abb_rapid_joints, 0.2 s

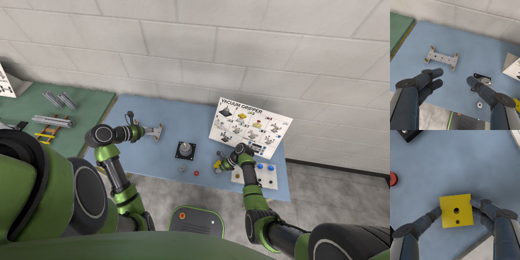R joints -6 3 74 37 -99 32, 440 -81 20, 18 26 -95, 83 -55 1, 50, tips 0 -31 144, 12 35 147, -12 36 146. L joints 35 -12 137 52 -102 75, 442 331 332, 60 13 -79, 20 -98 0, 43, tips 0 30 145, 12 -30 147, -12 -30 147. Torso joints 828. Base. Camera 100 13 969, 51 9 -85, 18 -98 0
T_ROB_R: MoveAbsJ [-6.5,2.7,74.2,37.0,-99.1,32.1], vmax, fine, tool0;
T_ROB_R: g_MoveTo 49.6;
T_ROB_R: Set_thumb [0.0,-30.9,144.3];
T_ROB_R: Set_index [11.5,35.5,146.7];
T_ROB_R: Set_middle [-11.5,36.1,146.0];
T_ROB_L: MoveAbsJ [35.3,-12.2,136.9,52.3,-101.9,74.5], vmax, fine, tool0;
T_ROB_L: g_MoveTo 43.0;
T_ROB_L: Set_thumb [0.0,30.4,145.1];
T_ROB_L: Set_index [11.5,-29.7,146.6];
T_ROB_L: Set_middle [-11.5,-29.7,146.6];
Set_torso [828.2];
Set_base [0.0,0.0,0.0];

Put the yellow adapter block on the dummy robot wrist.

T_ROB_R: MoveAbsJ [-6.4,2.3,76.2,37.4,-100.7,33.2], vmax, fine, tool0;
T_ROB_R: g_MoveTo 34.8;
T_ROB_R: Set_thumb [0.0,-2.9,134.8];
T_ROB_R: Set_index [11.5,5.5,138.7];
T_ROB_R: Set_middle [-11.5,14.1,141.0];
T_ROB_L: g_MoveTo 43.6;
T_ROB_L: Set_thumb [0.0,30.7,145.1];
T_ROB_L: Set_index [11.5,-30.1,146.6];
T_ROB_L: Set_middle [-11.5,-30.1,146.6];
Set_base [0.1,-0.1,0.0];
